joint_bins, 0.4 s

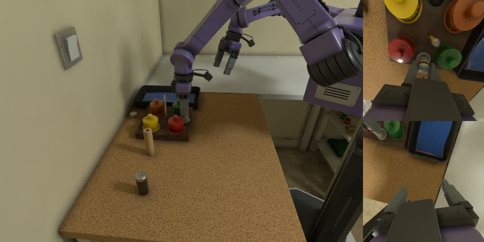R joints 103 19 82 96 -61 -80 43, 494 58 164, 17 26 -95, 84 -55 0, 92. L joints 140 -6 -17 104 37 -47 15, 494 328 79, 0 0 -100, 53 -85 1, 31. Torso joints 727. Base. Camera 8 932 532, 54 -64 -55, -78 -63 -3

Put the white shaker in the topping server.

128 128 128 129 128 128 128 249 129 126 128 128 128 127 130 117 128 128 128 128
